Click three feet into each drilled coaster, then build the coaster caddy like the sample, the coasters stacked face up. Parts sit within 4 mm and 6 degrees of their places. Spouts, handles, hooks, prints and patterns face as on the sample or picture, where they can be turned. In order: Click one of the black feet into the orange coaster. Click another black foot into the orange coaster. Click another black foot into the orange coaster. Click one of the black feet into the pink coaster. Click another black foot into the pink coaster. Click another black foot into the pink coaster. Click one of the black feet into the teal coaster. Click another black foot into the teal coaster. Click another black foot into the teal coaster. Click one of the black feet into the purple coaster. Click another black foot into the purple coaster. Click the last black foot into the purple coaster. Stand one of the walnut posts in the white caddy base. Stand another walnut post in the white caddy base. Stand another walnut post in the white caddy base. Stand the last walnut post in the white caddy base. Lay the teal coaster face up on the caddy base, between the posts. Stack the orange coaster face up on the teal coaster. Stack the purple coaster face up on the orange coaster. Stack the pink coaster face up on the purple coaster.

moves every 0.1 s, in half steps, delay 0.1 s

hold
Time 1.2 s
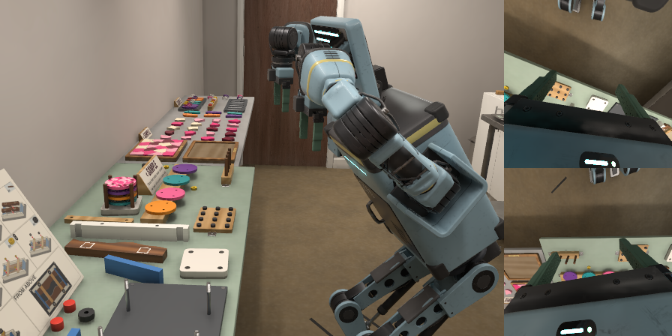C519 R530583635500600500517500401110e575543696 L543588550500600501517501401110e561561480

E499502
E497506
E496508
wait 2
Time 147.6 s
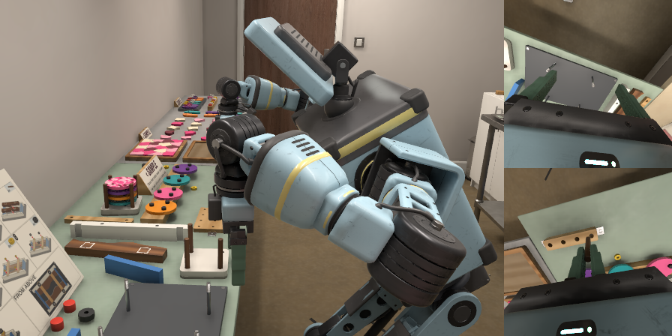C519 R486626650500600500495500400011e556588677 L499608428500600500510500400110e559581388

R501500389
R500500391
R499500389e437496485 Le500500502
R501500389498500500500e428494481
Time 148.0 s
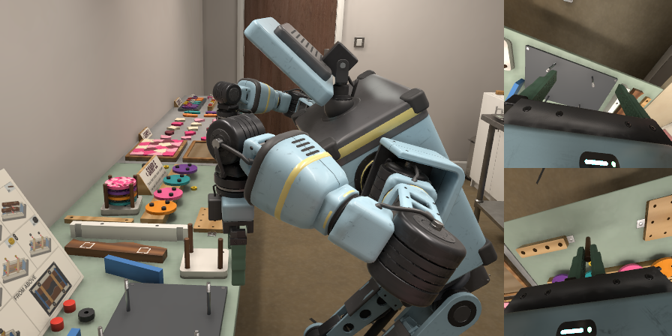C519 R487626626501600500495500400011e543588675 L499608428500600500510500400110e559581388

R501500389e421496473
R502502391e416498466
R502498391e413494459
R501500389e409492449
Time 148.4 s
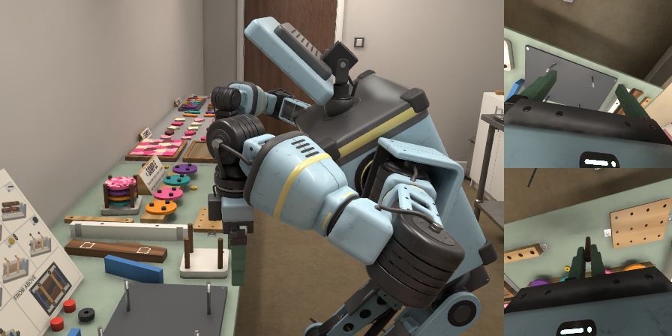C519 R487625603500600500495500400011e525587667 L499608428500600500510500400110e558582388

R501502389
R501500389
R501500389
R501500389
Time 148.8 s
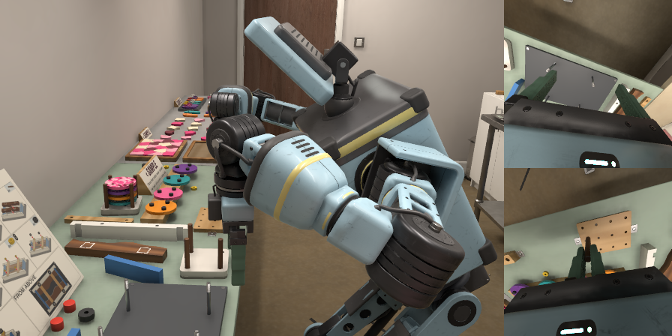C519 R487626579501600500495500400011e505586652 L499608428500600500510500400110e558582388

R501500389e428488410
R502500391
R502500391
R503502388
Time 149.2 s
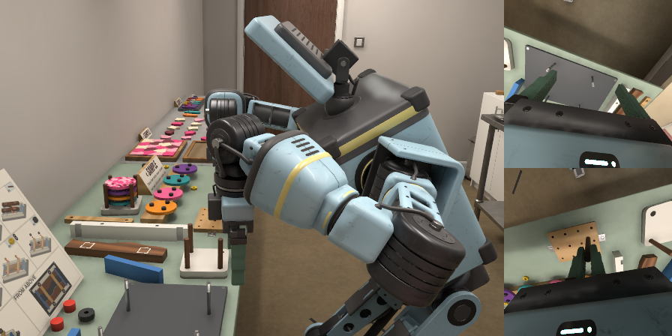C519 R488626555501600500495500400011e491584631 L499608428500600500510500400110e559582388

R501500389
R502500391e468490396
R502500393498500502500e478488396 Le500498502
R504502404e486492407
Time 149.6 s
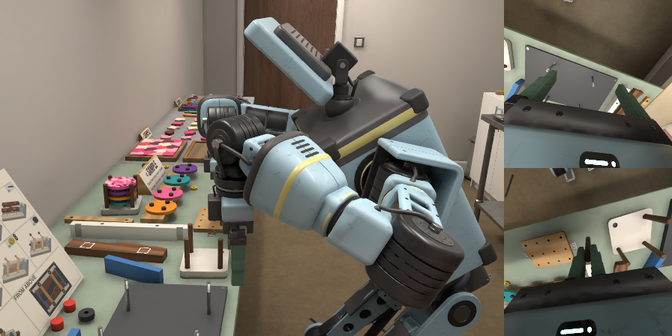C519 R488626532501600500495500400011e484582607 L499608428500600500510500400110e558582388

R502506419
R502518445
R499516468
R498514486
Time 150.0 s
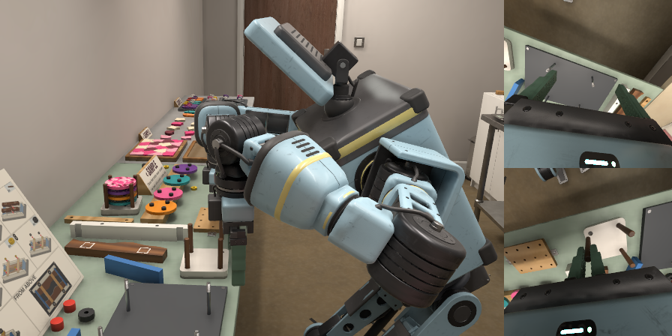C519 R488628519500600500495500400011e482583595 L499608428500600500510500400110e559582388

R499508496
R500504500
hold
hold
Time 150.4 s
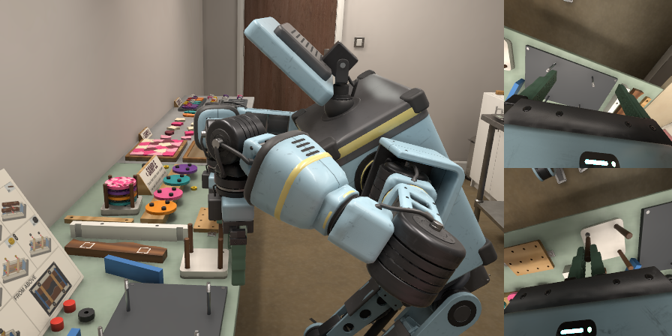C519 R488629518500600500495500400011e482584594 L499608428500600500510500400110e559582388

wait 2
R502510502
R504520501500500498500
R502524502
R500520500
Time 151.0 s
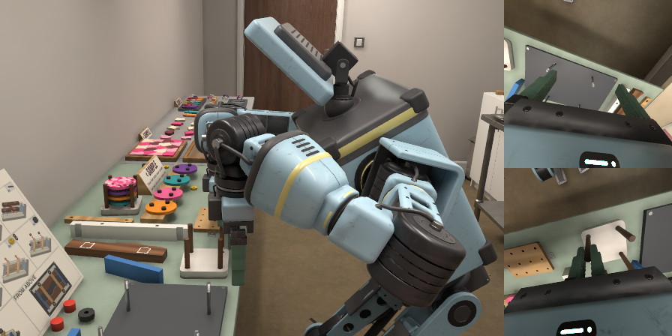C519 R489633518501600499495499400011e482586595 L499608428500600500510500400110e559582388

R500516500
R500514500
R500512500
R500512500
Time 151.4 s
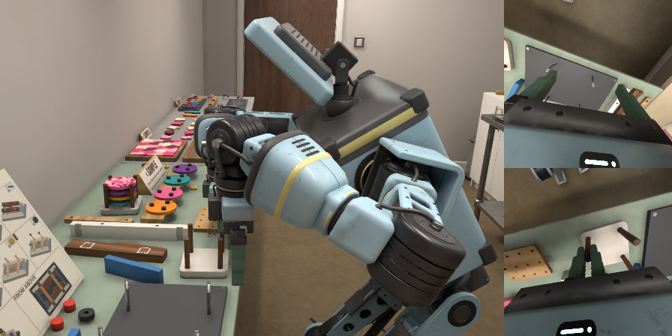C519 R489636518501600499495499400011e482587595 L499608428500600500510500400110e559582388

R500518500
R500522502
R500526502
R500528502
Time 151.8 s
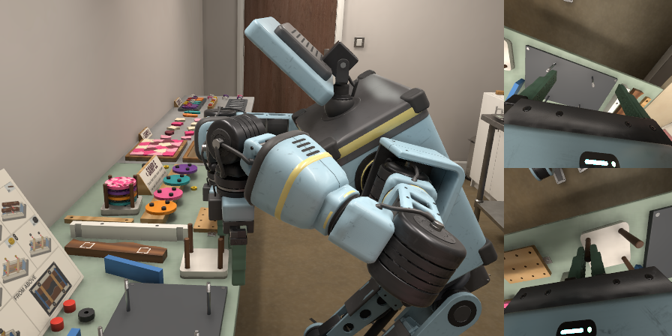C519 R489638518500600499495499400011e482589595 L500608428500600500510500400110e559582388

R500524500
hold
R500514502
R500506502
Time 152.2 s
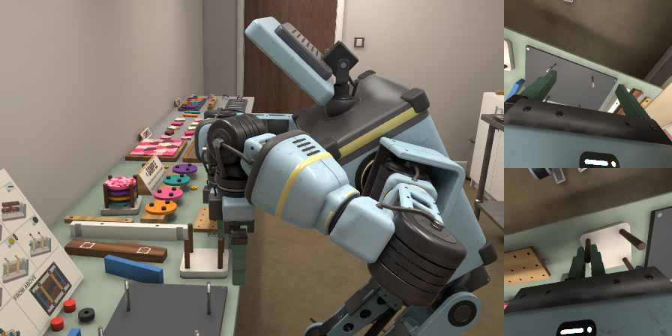C519 R489639518500600499495499400011e482589595 L500608428500600500510500400110e559582388

R500502502
R500498500
R500496500
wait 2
R500500500
hold
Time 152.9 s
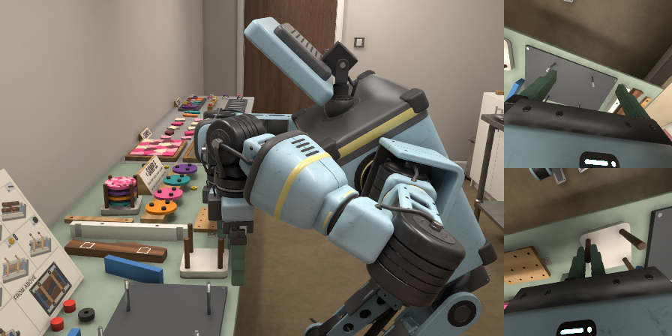C519 R489639518501600499495499400011e482590595 L499608428500600500510500400110e559582388

hold
hold
R500500500500500500516
hold
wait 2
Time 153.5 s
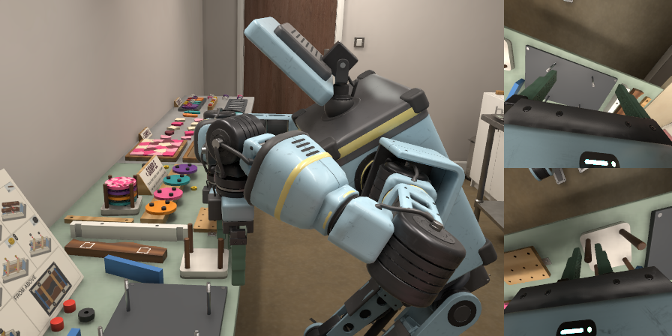C519 R489639518501600499495499400027e482590595 L499608428500600500510500400110e559582388

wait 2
R500486500500500500540 L500500502500500498494
R500468502500500500540 L499500506502500498500
R499446508500498500540 L498498510502498498500
R493436519500494500540 L496498515504496497500
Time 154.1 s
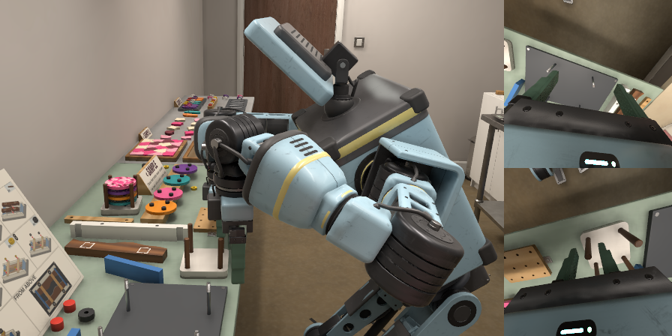C519 R489635519501600499495499400052e482586595 L499608429501600501510501401104e557581388

R481448549500488500540 L497496519506496497500
R468470582500480500530 L495496523505496495500
R460488599500476500500 L492496528505494495500
R461496601502476500500e518504594 L493494531507492493500
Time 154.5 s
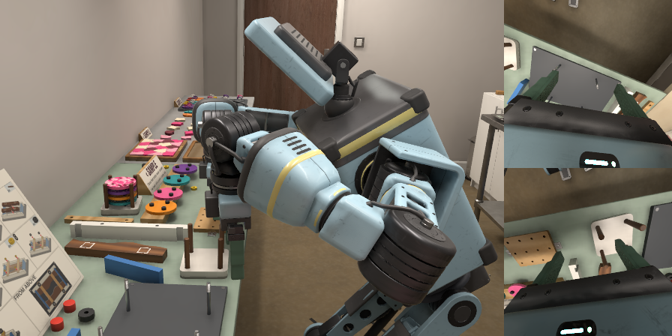C519 R484625531500600499506499400104e484584610 L498607433504600504513504401104e554581389

R463500601502474500500e524504589 L491494536509492493500
R463500601502474500500e530504593 L492494540511492492500
R461502601500476500500 L490492542511490492500
R461500601500476500500 L490492542511490492500
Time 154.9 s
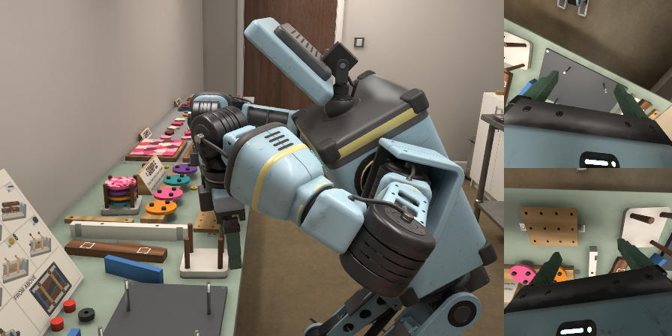C519 R475625553501600499525499403104e490585629 L496606441509599512520510402104e548579391

R462500599502474500500 L490494542511490490500
R460500599502474500500 L490492540511490490500
R460502599502476500500 L490492540511490492500
R461500601500476500500 L490492542511490492500
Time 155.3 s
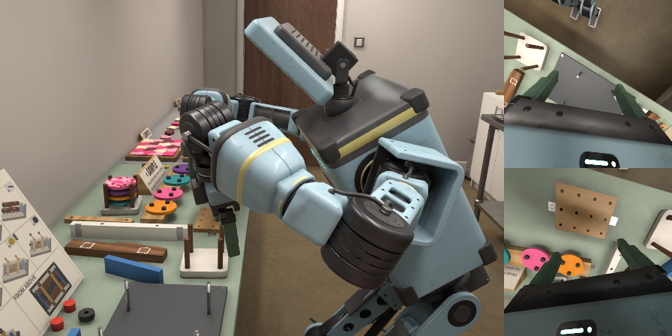C519 R467625574501600500542499409104e499588644 L494604450514597520528516405104e542579394

R463500601500474500500e545498554 L490494542511492492500
R461500601500474500500 L490494542509492493500
R460500599500474500500 L490492542509490491500
R460500599502474500500 L490492542511490490500e480492513
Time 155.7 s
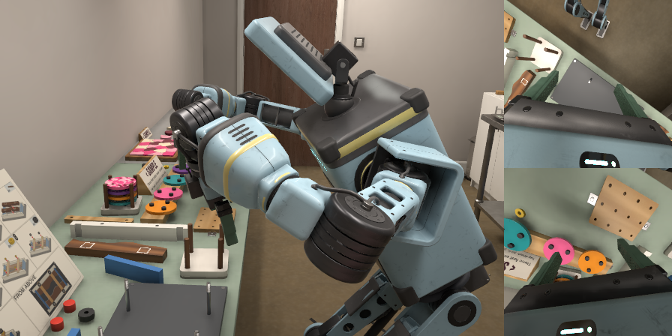C519 R459625596501600499559499419104e507588654 L492602459518594528535520409104e536578397

R463500601502474500500 L490492538511492492500
R463500601500476500500 L491492534509492495500
R462502599500476502500 L493494531507492495500
R462508597500474502500e514496512 L494496527507494493500
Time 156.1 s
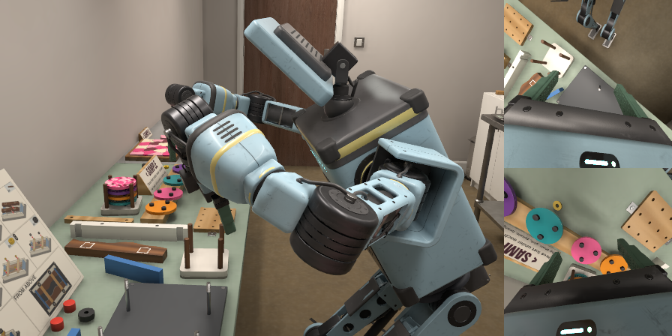C519 R450625618501600499572499431104e513589659 L490601467521591536543525413104e532577400

R465524590502476500500e511502508 L493496523507494495500
R470542581502480500500e509510507 L495496521505496495500
R478558556500486500500e507516505 L496498517504496497500
R489560532500492502500 L496498513504496497500
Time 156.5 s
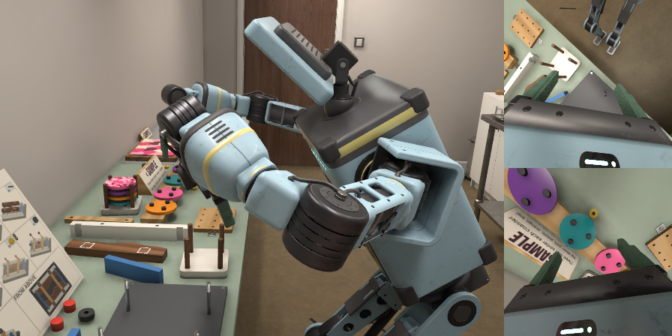C519 R443631636501600500583499444104e515590660 L489600472524588541547526416104e530577401

R496548513 L497498509
R498530502 L499498506
R498516498500498500500
hold
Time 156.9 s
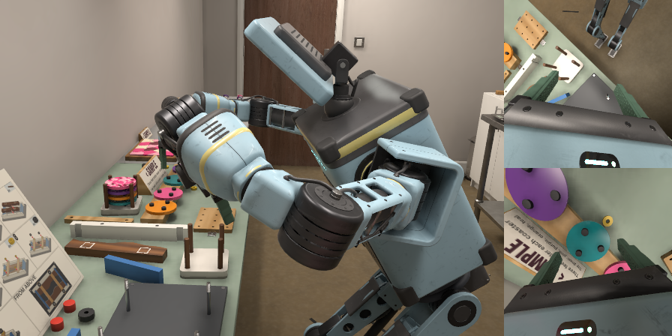C519 R442640639500600500584500446104e515593661 L488599474524587542548527417104e529577402

R500500500500500500500
hold
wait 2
R500508498
R502516498500502500500
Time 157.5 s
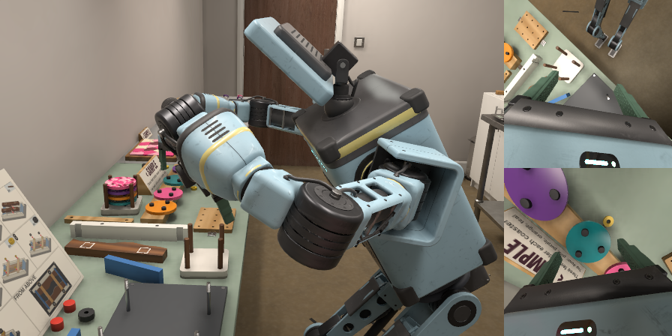C519 R442641639500600500584500446104e515593661 L488599474523587542548527417104e529577402

R502526500
R500530500
R500528500
R500518500
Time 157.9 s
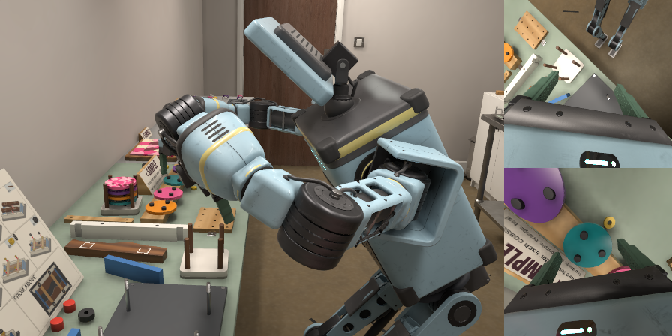C519 R442646638500600500584499445104e515595661 L488599474523587542548527417104e529577402

R500508500
hold
hold
hold
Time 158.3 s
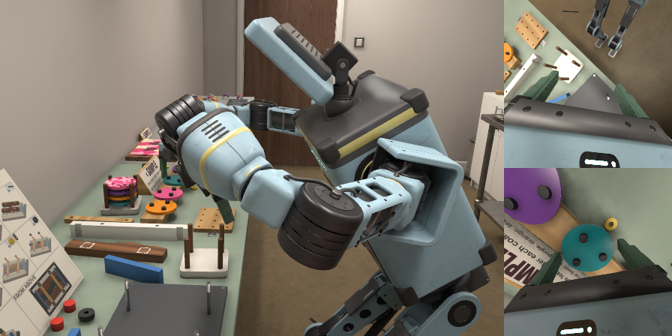C519 R442648638500600500584500445104e515595661 L488599473523587542548527417104e529577402

R500500500500500500480
hold
hold
hold
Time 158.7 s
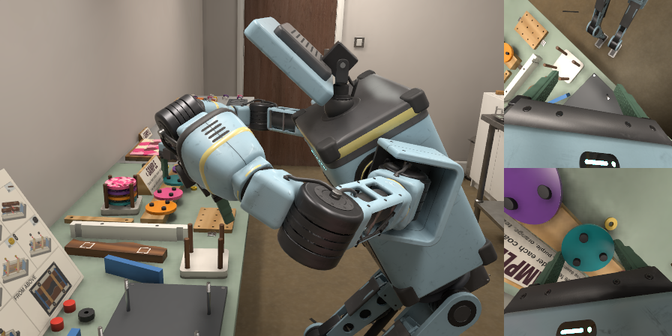C519 R442648638500600500584500445091e515595661 L488599473523587542548527417104e529577402

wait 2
R500486500500500500490 L498498502502498498500
R500468500 L499498506504496497500
R501444496498498502500 L498496510505494495500
R502426488495496505500 L498494514509494493500
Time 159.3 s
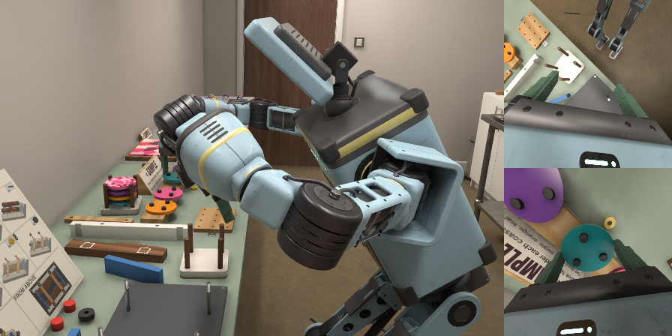C519 R442642638500600499584500446091e516594661 L488599475524586545551528419104e529577402

R506422471489488510500e514474510 L497490521511490490500
R509430454482482517500 L494490525513488490500
R510446446479478519500 L492488528515486490500
R512462446477478520500 L494486529516486487500
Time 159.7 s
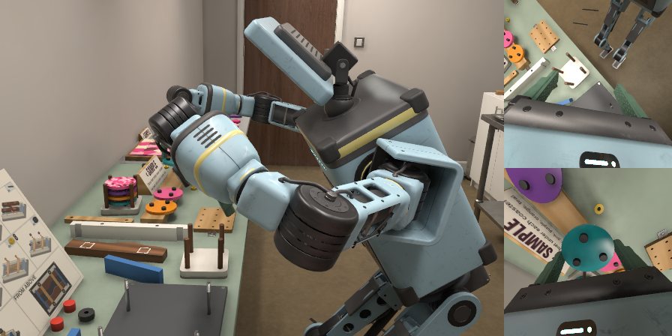C519 R444627630489599488590504456091e519590664 L487597480526579555560531426104e528578403

R512468446477476520500 L494486529516486485500
R512468446479476519500 L492486529516486487500
R512470444479478519500 L490486530516484487500
R512468444477478522500 L492486529516484485500
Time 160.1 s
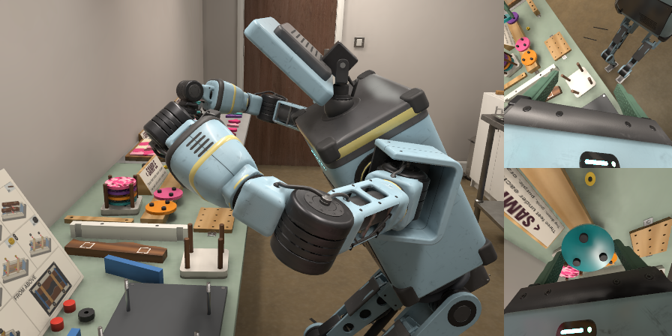C519 R447620618479593470595512470091e525590667 L485593486527569567570533437104e526580403

R512468446477478522500 L492486529516486487500
R514468445477478520500 L493486531516486487500e498502500
R514466445479476519500 L492486529516484487500
R514466445479476521500 L492486528516484487500
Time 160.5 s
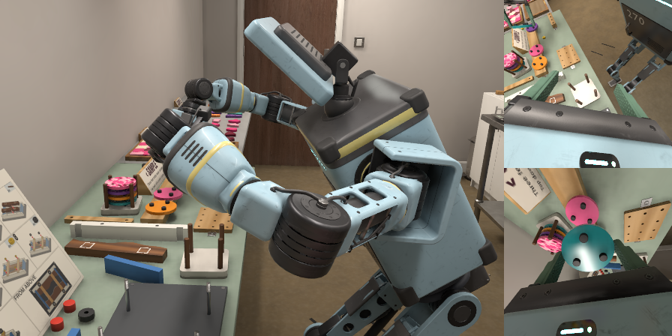C519 R450613606472583451596523484091e529591669 L483590493525558577580532449104e526581404

R516466445477478522500e513496506 L490486528516486487500
R516466445477478520500e513496506 L490484530516486487500
R516466447479478519500 L490484530516484485500
R516466445479478519500 L492486528516484485500
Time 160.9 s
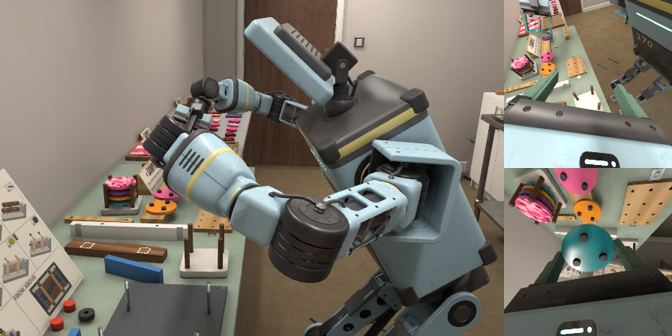C519 R453606594470569434593536495091e531591670 L481587499521546586588529463104e526584404

R516466445479478521500 L492486528516486487500e494528503
R516466447477476522500 L490484528518486487500e491540505
R518466447477476520500 L490486528518486487500e493538505
R518466447477476520500 L490486528516484487500e495534505
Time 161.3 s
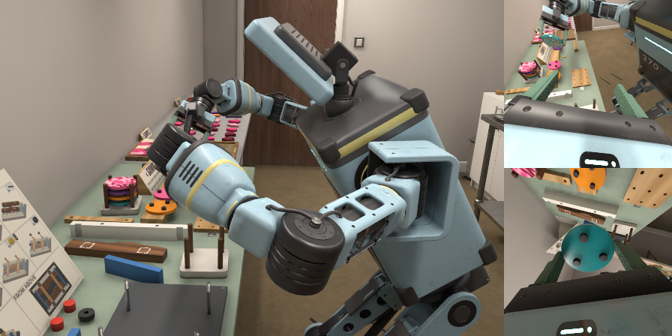C519 R457599582473552419587550504091e531592670 L479584505516533593594524476104e524590404

R518462447479478521500 L490484528516484487500e497534505
R518466447479478519500 L490486528516486487500e491534509
R519464449479478519500 L488484528516486487500e495532507
R521466448477478520500 L488484528516484485500e495524507
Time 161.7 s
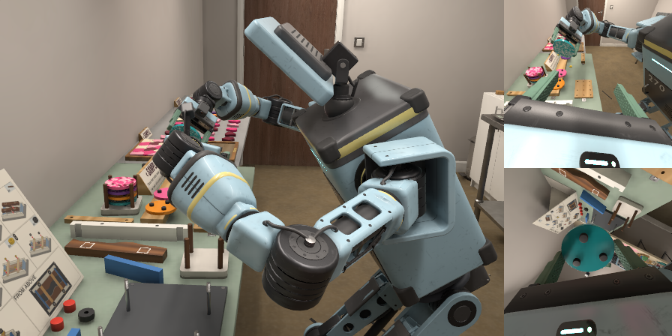C519 R461591571481535408577563508091e527595668 L477581511508520598598517489104e523597406

R521464448477478522500 L490484530516484487500
R520466446479476521500 L489486532516486487500
R520464446479476521500 L489486536516486487500
R522466444477478520500e464524473 L488486542516486487500
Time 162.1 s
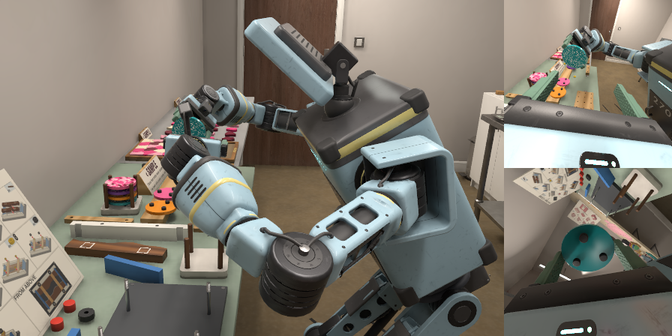C519 R465583560493518402564576510091e521600664 L474578518498508600600508501104e521600408

R523466438477478520500 L489488546512488488500
R524468432481478519500 L489490546511490490500
R518474431484484515500e447540445 L492494542507494495500
R514482433487490510500e456534450 L495498535504496497500
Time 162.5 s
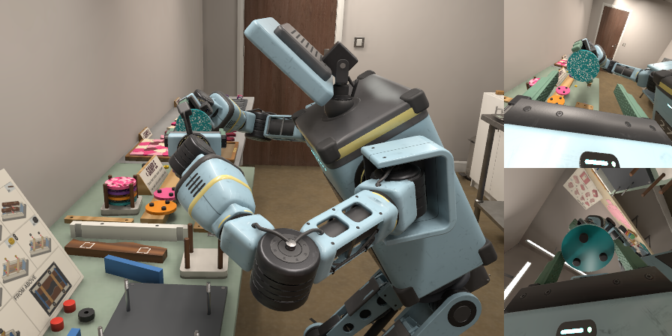C519 R470577545507503400552585506091e510607654 L472576528492500600600500508104e517600412

R511490450493494505500e468514464 L498498525
R507496467 L500500516
R502498484 L499500508
hold
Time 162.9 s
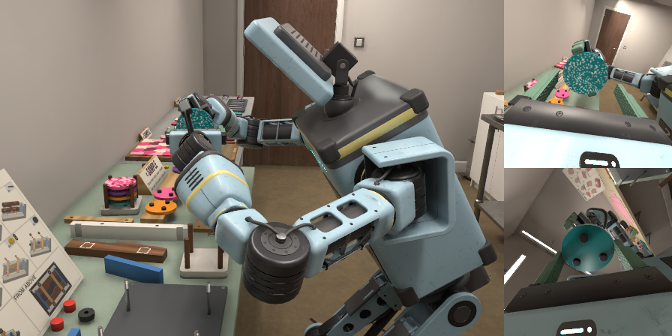C519 R471575537510500400550587505091e505608649 L472575531490500600600500510104e515599414

hold
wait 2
L497500505
L494500513
L492500526
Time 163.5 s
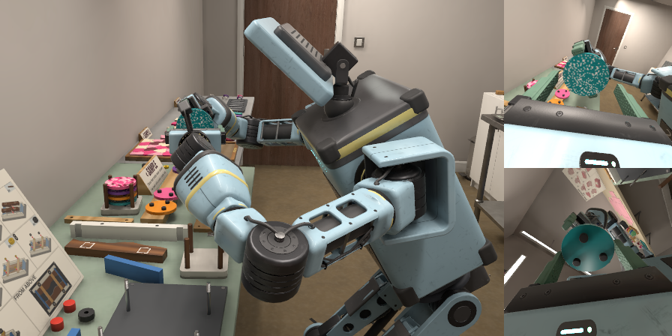C519 R471575537510500400550586505091e505608649 L471575533491500600600500509104e514598415

L493500531
L494500527
L496498517
L499500506
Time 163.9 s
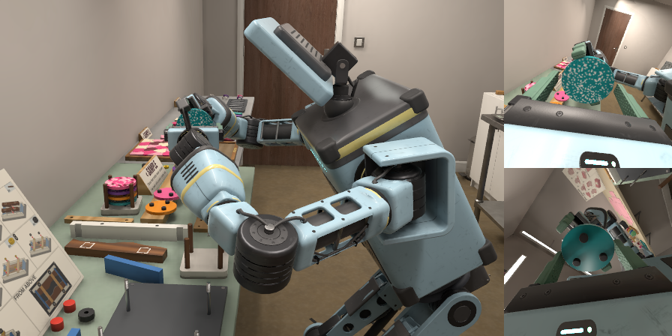C519 R471575537510500400550586505091e505608649 L470575538491500600600500509104e511597419

L500500502
hold
hold
L500500500500500500480
hold
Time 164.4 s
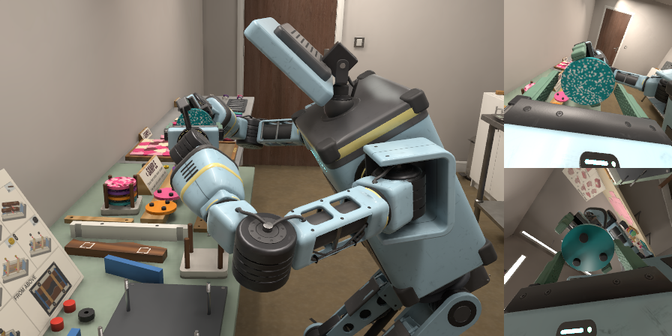C519 R471575537510500400550586505091e505608649 L470575538490500600600500510104e511597419

hold
hold
hold
hold
R500500500500500500513 L500500500500500500490
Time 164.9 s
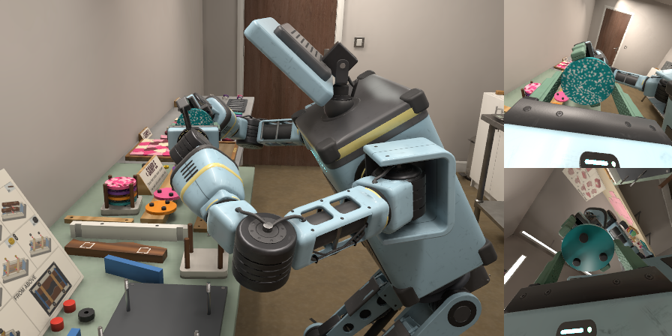C519 R471575537510500400550586505091e505608649 L470575538491500600600500509091e511597419

hold
hold
hold
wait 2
R498500514 L502500486
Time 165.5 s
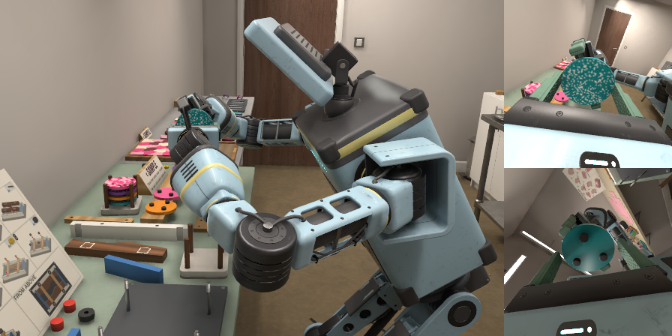C519 R471575537510500400550586505104e505608649 L470575538491500600600500509091e511597419

R497502531 L503500469
R490508554505506495500 L506506448495504505500
R484514567511510490500 L511510438489510510500e529510467
R478524558516516485500 L512518448484518515500e519504479
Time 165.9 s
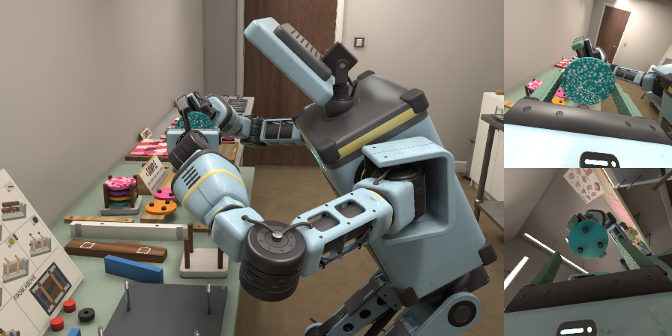C519 R469577548506504400553584506104e511608655 L471576529494504600600503506091e516599414

R476532540519520481500 L511524466481522519500
R476536526521522479500 L509528480479522519500
R475534520523524478500 L508528489477522520500
R478534515523524480500 L509526493477522522500
